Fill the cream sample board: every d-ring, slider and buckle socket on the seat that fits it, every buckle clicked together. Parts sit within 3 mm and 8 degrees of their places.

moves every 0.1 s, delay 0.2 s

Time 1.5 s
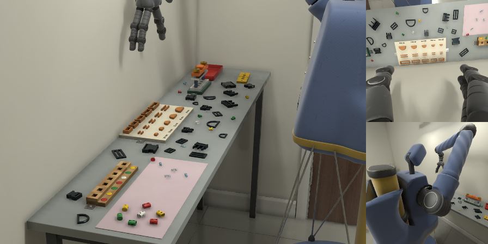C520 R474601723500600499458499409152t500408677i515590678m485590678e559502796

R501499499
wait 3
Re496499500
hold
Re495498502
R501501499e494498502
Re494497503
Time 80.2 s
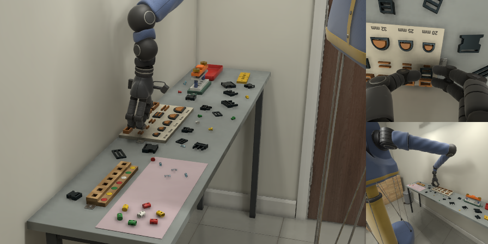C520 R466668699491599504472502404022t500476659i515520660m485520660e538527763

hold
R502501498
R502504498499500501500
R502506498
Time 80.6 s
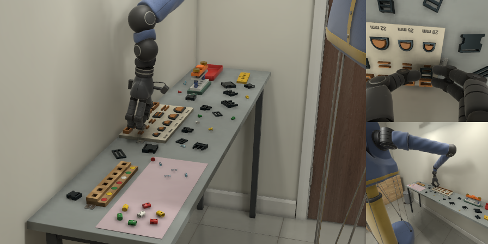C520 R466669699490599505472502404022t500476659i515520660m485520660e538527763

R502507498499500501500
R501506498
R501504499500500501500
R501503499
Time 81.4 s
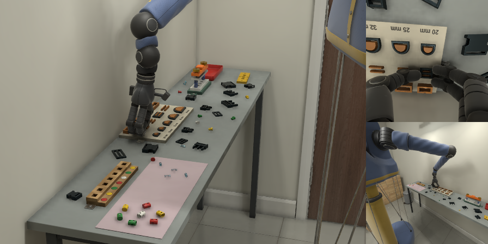C520 R466674699488599503472500404022t500476659i515520660m485520660e539530763

Rt500503498i500498499m500497498
Rt500500499i500499500m500499500
Rt500498500i500502500m500502500
Rt500497500i500503500m500503500
Rt500496500i500505500m500506500
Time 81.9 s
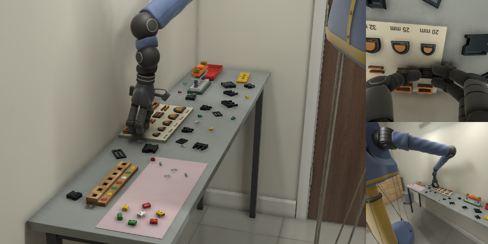C520 R466674698488599503472500404022t500475659i515520660m485520660e539530763

Rt500498500i500504500
Rm500503500
Rt500501500
R501495499
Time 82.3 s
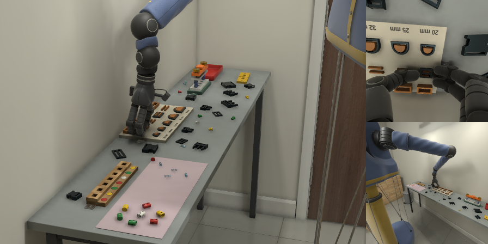C520 R466674698488599503472500404030t500472659i515524660m485524660e539530763

R501490499
R502482499501496500500
R505473498501490499500
R509473496502481498500t500497500i500504500m500504500
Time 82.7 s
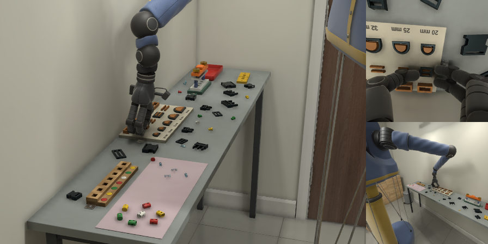C520 R466672698488599503472500404030t500473659i515525660m485525660e539529763

R515484495503469497500e502489504
R518493494503461497500t500497500e500490502
R519497493503457497500e501493502
R520498494504455497500e500494501
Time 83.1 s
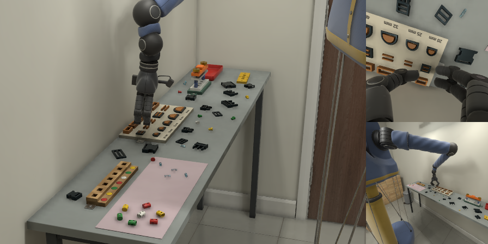C520 R470663697490599503502503400034t500471659i515527660m485528660e541524766

R521499494503454497500e500493501
R521498493503454497500
R521498493503454497500
R521498493502454497500
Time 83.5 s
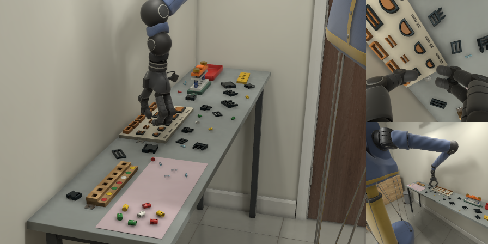C520 R479663695492600502565507425037t500470659i515529660m485529660e541520767

R520499494501455497500
R521499494501454497500e500493501
R520498494501454497500
R520498493501454497500
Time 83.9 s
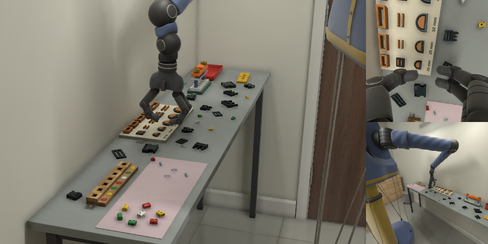C520 R488663692495600501599505486037t500470659i515529660m485529660e542519768

R521499493501455498500
R519501494500459498500e500496501
R516505495500467498500
R510507496500477499500
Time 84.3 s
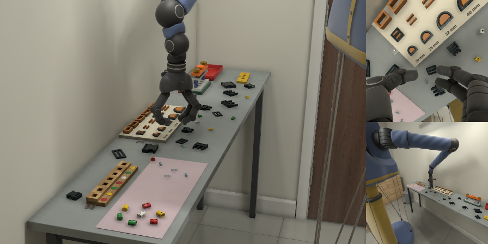C520 R497663689498600501584502554037t500470659i515529660m485529660e542516768

R506508497499488499500
R503506499499496499500
R501502499500499500500
R501499499
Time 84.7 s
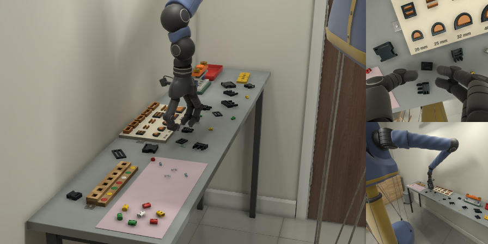C520 R501666688500600500559500581037t500470659i515529660m485529660e541517767

hold
hold
R500501499
R500505499
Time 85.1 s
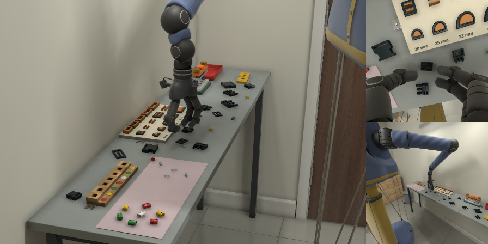C520 R502667688500600500558500581037t500470659i515529660m485529660e540517767

R500511499
R500516499
R500517499501501500500
R501515500
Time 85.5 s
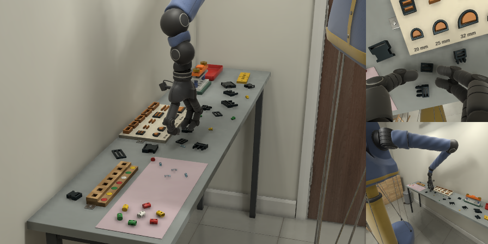C520 R501670688500600500559500581037t500470659i515529660m485529660e540519766

R501510499
R501506499
hold
hold
